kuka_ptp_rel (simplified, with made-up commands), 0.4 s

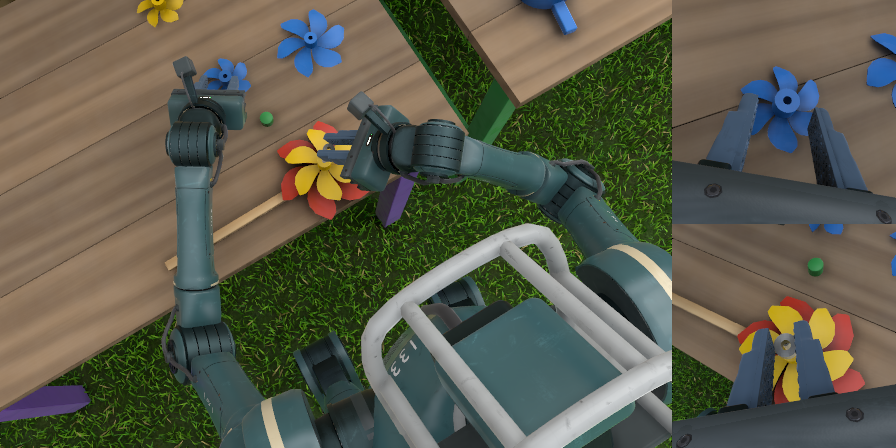R joints 37 16 -42 124 -146 91 17, 441 11 134, 49 50 -71, 72 -70 0, 17. L joints 36 15 -24 86 -151 66 0, 641 124 48, 66 -32 -68, -43 -90 2, 40. Torso joints 263. Base. Camera 132 137 1119, 20 -9 -98, -40 -92 0

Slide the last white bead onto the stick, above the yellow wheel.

R: PTP_REL {A1 -0.51, A2 -0.26, A3 -0.95, A4 -1.38, A5 -1.03, A6 -1.64, A7 -0.35}
R: GRIP(0.0)
